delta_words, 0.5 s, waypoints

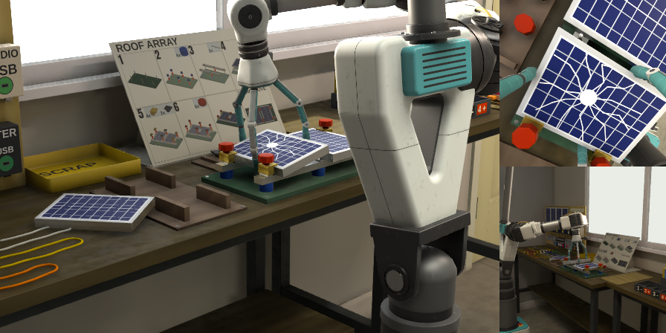R 37 465 1691, 14 98 13, 68 0 -74, 148, tips 0 -77 200, 70 41 200, -71 40 200. Base. Camera 525, 0 29 96, 100 0 0

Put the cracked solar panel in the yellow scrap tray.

R right 12 up 36 away 11 tipaway 3 tipright 3 close 15t500519502i465485503m536486503 B500500500
